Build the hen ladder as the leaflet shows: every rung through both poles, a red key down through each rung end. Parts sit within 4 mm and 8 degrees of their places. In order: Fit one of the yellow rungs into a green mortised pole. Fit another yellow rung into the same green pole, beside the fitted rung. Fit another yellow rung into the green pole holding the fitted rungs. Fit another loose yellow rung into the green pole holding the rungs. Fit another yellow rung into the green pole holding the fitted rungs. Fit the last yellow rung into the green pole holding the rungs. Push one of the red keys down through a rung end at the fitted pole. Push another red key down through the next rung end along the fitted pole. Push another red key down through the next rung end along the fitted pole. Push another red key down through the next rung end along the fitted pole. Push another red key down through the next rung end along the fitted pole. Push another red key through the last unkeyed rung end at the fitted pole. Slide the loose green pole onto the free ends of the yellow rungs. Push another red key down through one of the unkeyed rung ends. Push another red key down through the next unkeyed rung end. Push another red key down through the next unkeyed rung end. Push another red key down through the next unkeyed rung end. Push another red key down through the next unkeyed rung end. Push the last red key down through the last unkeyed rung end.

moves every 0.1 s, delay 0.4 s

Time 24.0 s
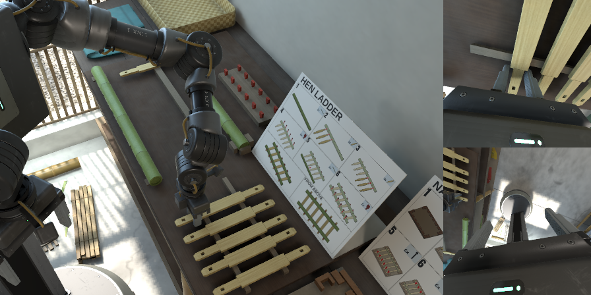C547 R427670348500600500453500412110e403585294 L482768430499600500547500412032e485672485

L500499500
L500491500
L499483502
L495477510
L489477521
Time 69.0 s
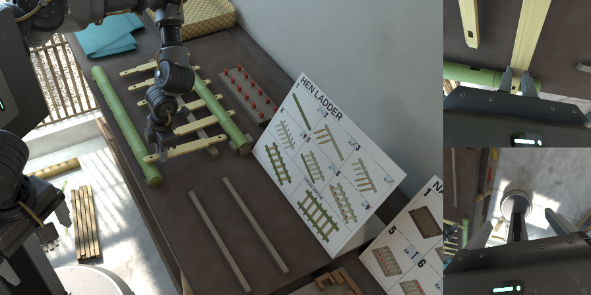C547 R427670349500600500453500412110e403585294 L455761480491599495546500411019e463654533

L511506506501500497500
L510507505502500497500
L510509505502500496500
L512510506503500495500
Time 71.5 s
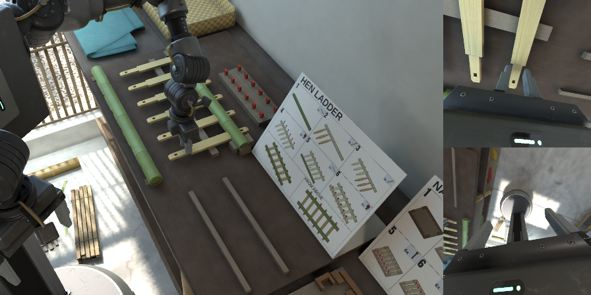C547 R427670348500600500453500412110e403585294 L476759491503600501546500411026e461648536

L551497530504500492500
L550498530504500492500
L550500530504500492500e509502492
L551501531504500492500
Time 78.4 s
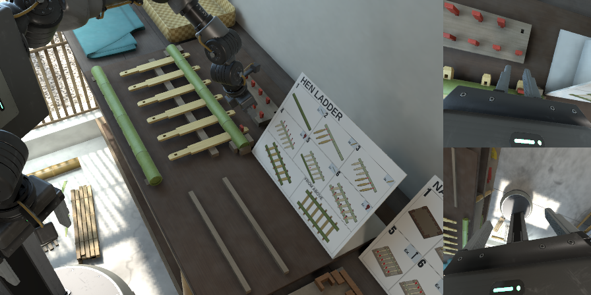C547 R427670349500600500453500412110e403585294 L527755527537591519547500412026e462647535

L517500525
L511500515
hold
hold
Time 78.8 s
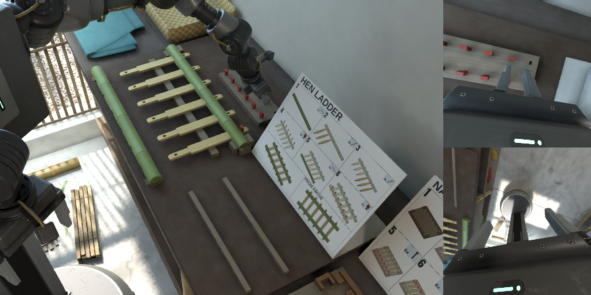C547 R427670349500600500453500412110e403585294 L538755542537591519546500411026e465651532

hold
hold
hold
L500509500
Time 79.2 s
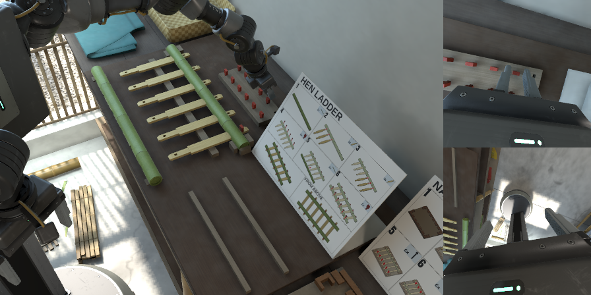C547 R427670349500600500453500412110e403585294 L541755546537591519546500411026e467652530

L500516500
L499518499
L500512500
L499507500
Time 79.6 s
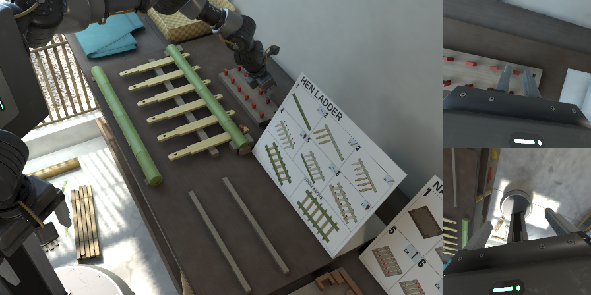C547 R427670348500600500453500412110e403585294 L541755546537591520547500411026e467652530

hold
hold
L500499500500500500474
hold
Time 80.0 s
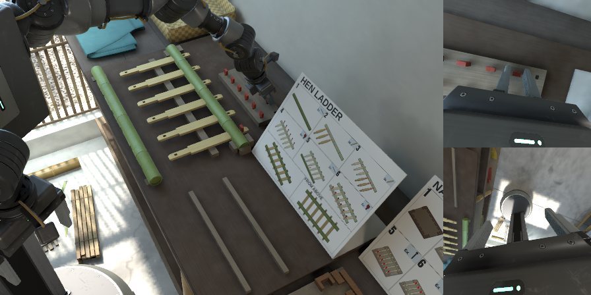C547 R427670349500600500453500412110e403585294 L541762546537591519546500411026e468657527

hold
hold
L500498500
L500487500
L499475500
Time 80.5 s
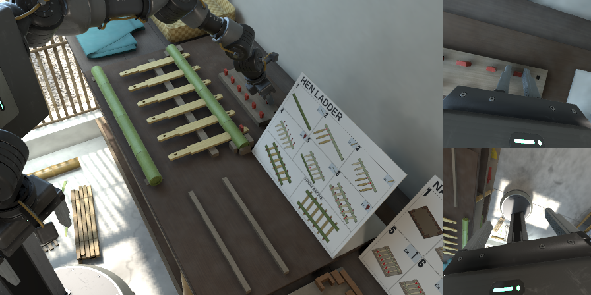C547 R427670349500600500453500412110e403585294 L540762546537591520547500411015e468657527

L496471499
L490475496
L477485491
L463495486500500500500
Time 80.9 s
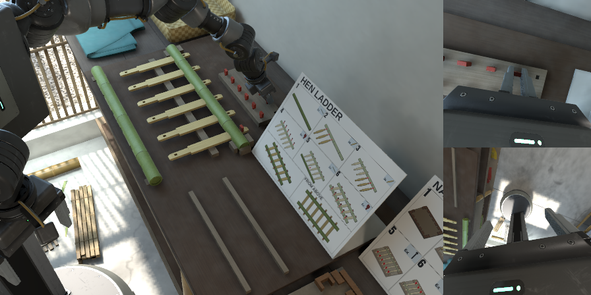C547 R427670349500600500453500412110e403585294 L541759546537591520547500412015e467654529

L455503483
L453506483
L455508483
L458510483
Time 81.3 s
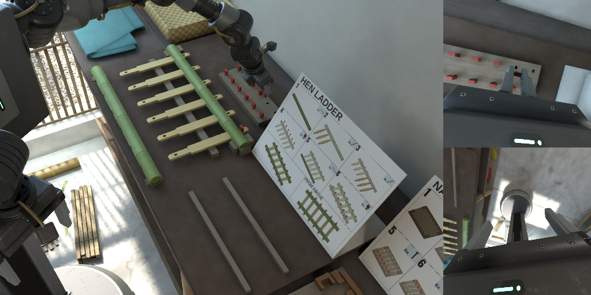C547 R427670348500600500453500412110e403585294 L534750544537591520547500412015e460645537

L466509486
L476507491
L487504496
hold
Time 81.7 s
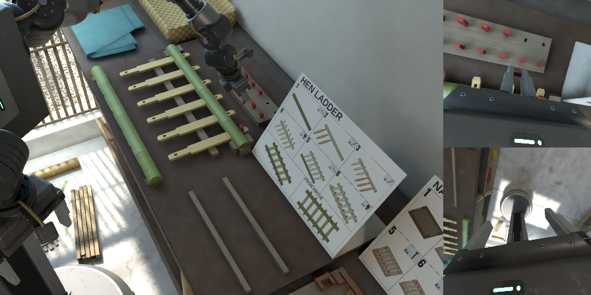C547 R427670349500600500453500412110e403585294 L515753536537591520547500412015e454641543

hold
hold
L500501498
L500503497
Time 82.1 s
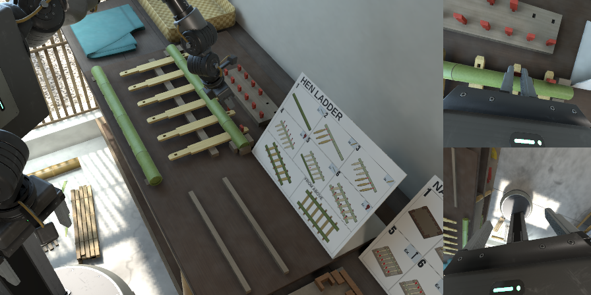C547 R427670348500600500453500412110e403585294 L507755533537591520547500412015e453640543

L500503498
L500504500
L500506500
L500509500
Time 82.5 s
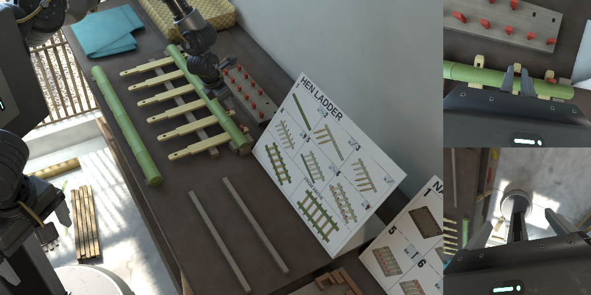C547 R427670349500600500453500412110e403585294 L507756532537591520547500411015e453641543

L500513500
L500514500
L499510500
hold
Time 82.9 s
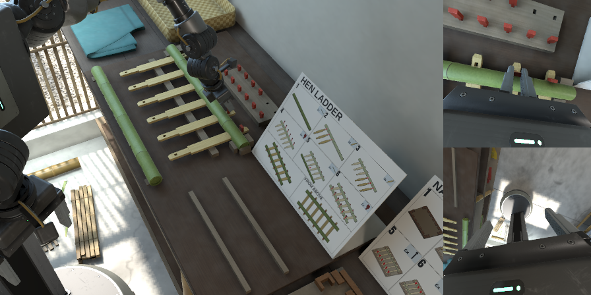C547 R427670349500600500453500412110e403585294 L507758532537591520547500412015e454642542

L499501499
hold
L500501499500500500511
hold
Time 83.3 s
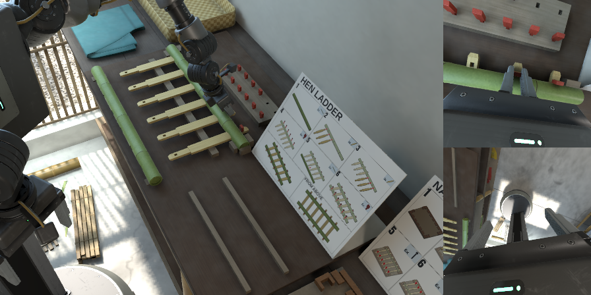C547 R427670348500600500453500412110e403585294 L507762532537591520547500412015e455645541

hold
hold
L500498500
L499488500
L501478502
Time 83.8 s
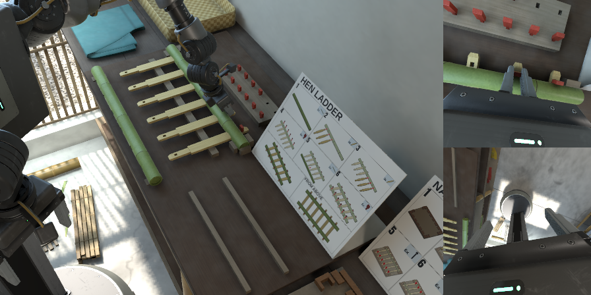C547 R427670348500600500453500412110e403585294 L507762532537591520547500412024e455645541

L512478511
L524486521
L535495530
L541500535
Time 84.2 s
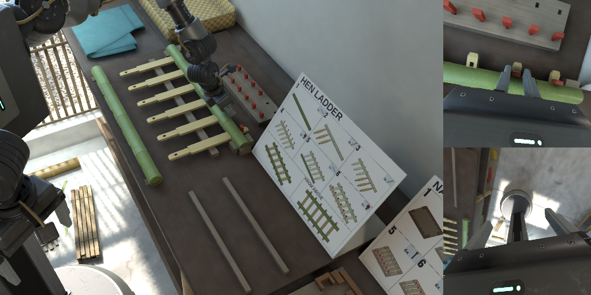C547 R427670349500600500453500412110e403585294 L507760532537591520547500412026e454642542

L543502537e516513486
L541501536
L534499529
L523500521
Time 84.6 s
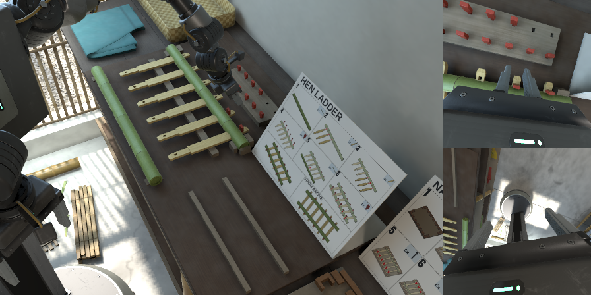C547 R426670348500600500453500412110e403585294 L515755540537591520547500412026e454642542

L512500511
L504500504
hold
hold
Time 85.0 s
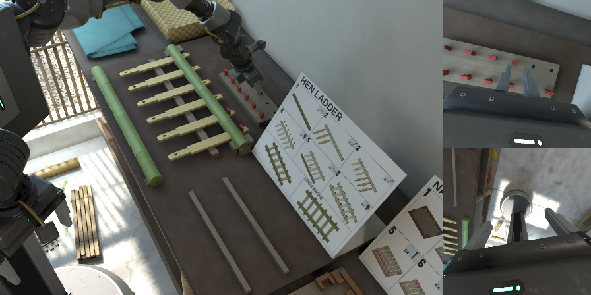C547 R427670349500600500453500412110e403585294 L533755555537591520547500411026e462649535

hold
L499508500
L499515500
L500517500
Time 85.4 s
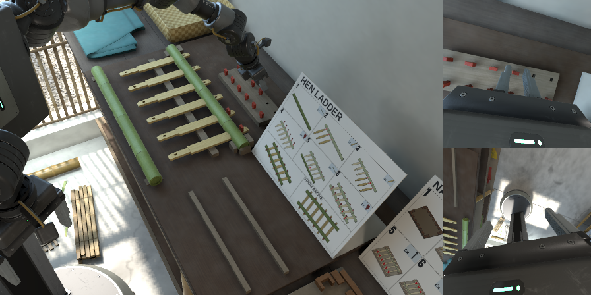C547 R427670349500600500453500412110e403585294 L535756557537591520547500412026e463650534

L501512500
L500506500
hold
L499500499
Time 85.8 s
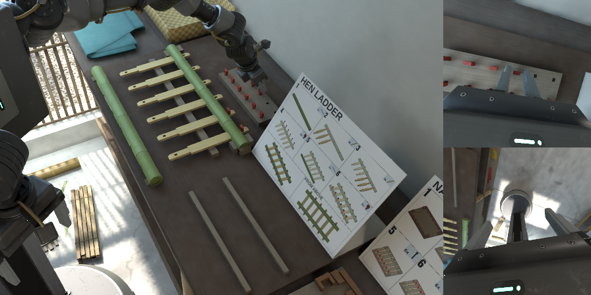C547 R427670348500600500453500412110e403585294 L535759557537591520547500412026e464654532

L499500499500500500474
L500500500
hold
hold
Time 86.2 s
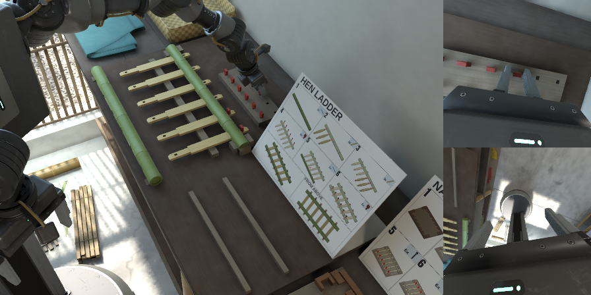C547 R427670349500600500453500412110e403585294 L535762557537591520547500412026e465655531

hold
hold
L500498500
L500487500
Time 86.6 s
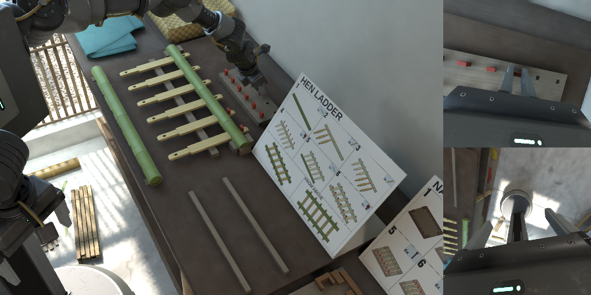C547 R427670348500600500453500412110e403585294 L535762557537591520547500412015e465656531

L499475500
L495470499
L488475498
L473485497
L458495496
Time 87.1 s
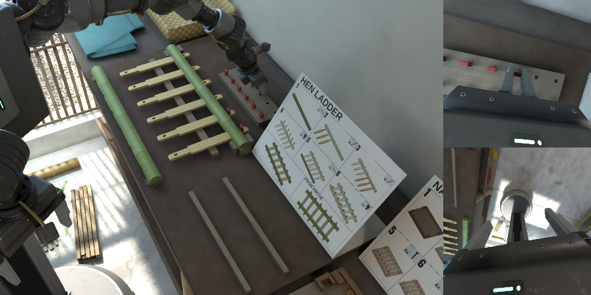C547 R427670349500600500453500412110e403585294 L535757557537591520547500412015e463651533

L449503496
L448506495
L449508495
L452510495
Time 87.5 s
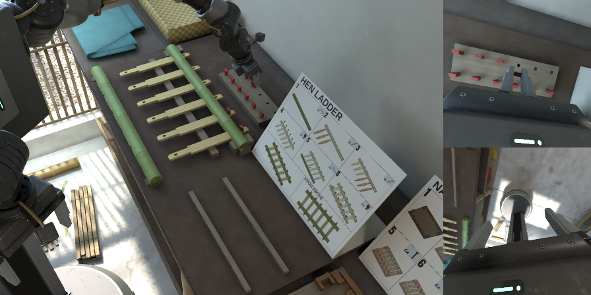C547 R427670348500600500453500412110e403585294 L525750556537591520547501412015e455642542

L461509496
L473507497
L486504498
hold
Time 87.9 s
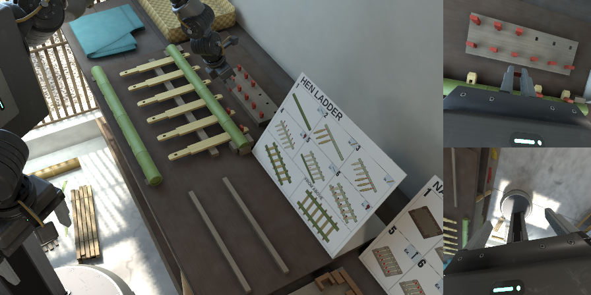C547 R427670349500600500453500412110e403585294 L504753554537591520547500412015e448635547

hold
hold
L500500500
hold
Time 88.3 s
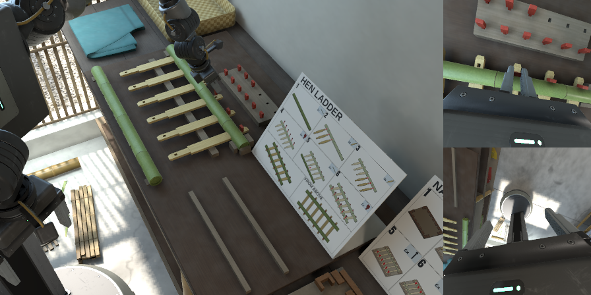C547 R427670349500600500453500412110e403585294 L496755553537591520547500412015e447634547

L499501499
L500502497
L500503497
L500503499
L500506500
L500509500
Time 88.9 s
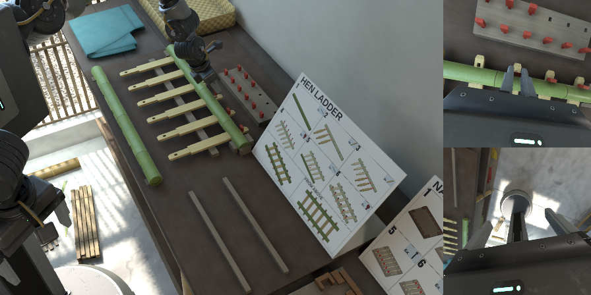C547 R427670349500600500453500412110e403585294 L496756553537591520547500412015e447634547

L500513500
L499514500
L499510500
hold
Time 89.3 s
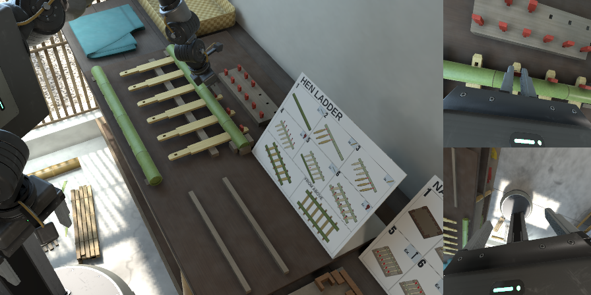C547 R427670348500600500453500412110e403585294 L497758552537591520547500412015e448636547

hold
hold
L500501500500500500511
hold
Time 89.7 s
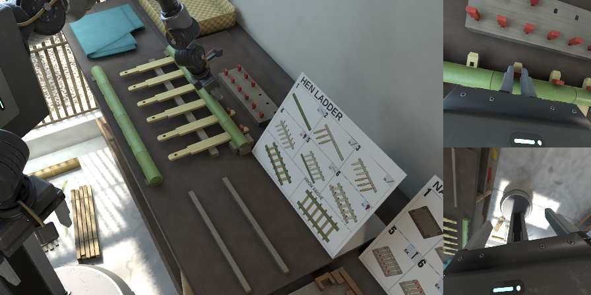C547 R427670348500600500453500412110e403585294 L496762552537591520547500412015e450639545

hold
hold
L500498500
L500488500
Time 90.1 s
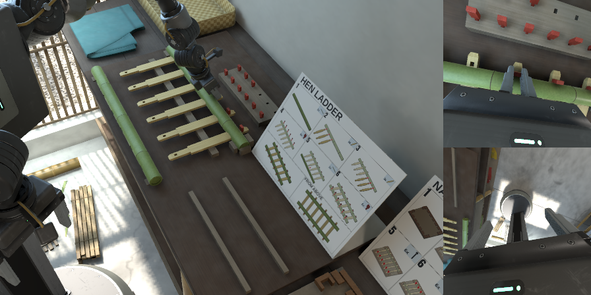C547 R427670348500600500453500412110e403585294 L496762552538590520547500412020e450639545

L502478501
L514478507
L528486513
L541495519
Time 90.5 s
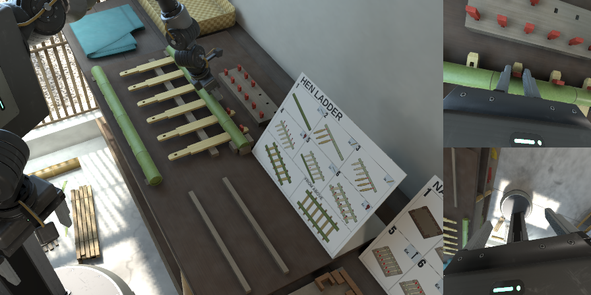C547 R427670349500600500453500412110e403585294 L496762552537591520547500412026e450639545

L548500522
L550502523
L547502522
L538501518500500500500
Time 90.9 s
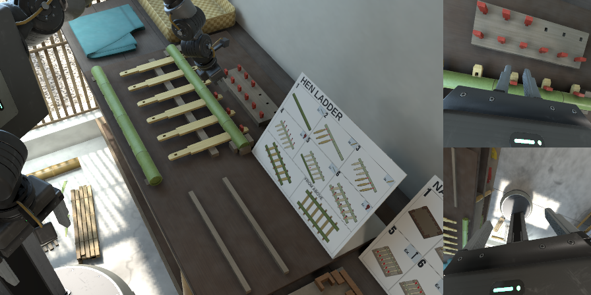C547 R426670348500600500453500412110e403585294 L506755557538590520547500412026e449637546

L527500513e518517483
L515499508
hold
L500500501
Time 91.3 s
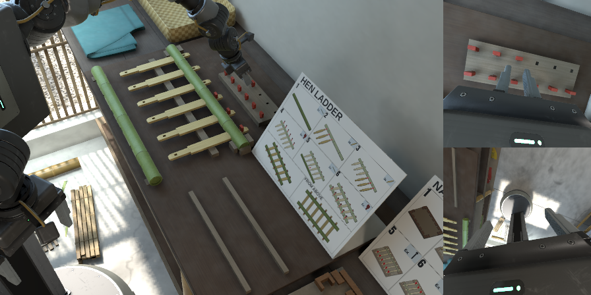C547 R427670349500600500453500412110e403585294 L525756566537591519547500411026e457647539

hold
L500501500
L499508500
L499515499
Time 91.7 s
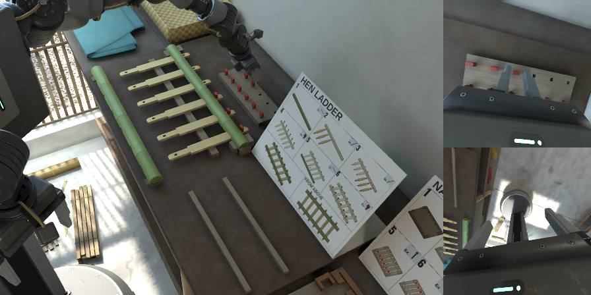C547 R427670348500600500453500412110e403585294 L529755568537591520547500411026e460649537

L499516499
L500512500
hold
L500502500
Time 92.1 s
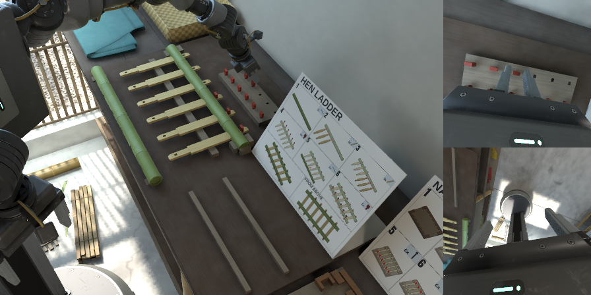C547 R427670348500600500453500412110e403585294 L529759568537591520547500411026e461652535

hold
L500500500500500500474
hold
hold
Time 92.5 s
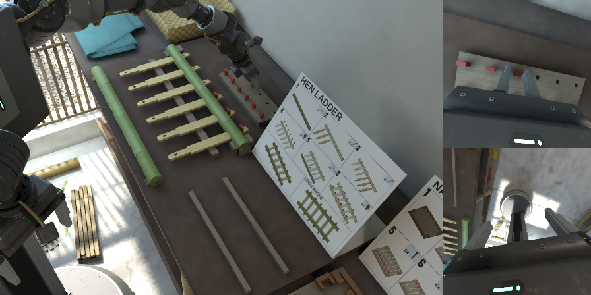C547 R427670349500600500453500412110e403585294 L529762568537591520547500412026e462655534

hold
hold
hold
L499492499
L500480500
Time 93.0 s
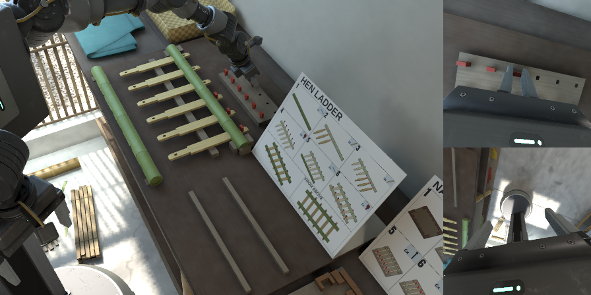C547 R427670349500600500453500412110e403585294 L529762568537591520547500412015e462655533

L496472501
L491471501
L477479502
L460490504
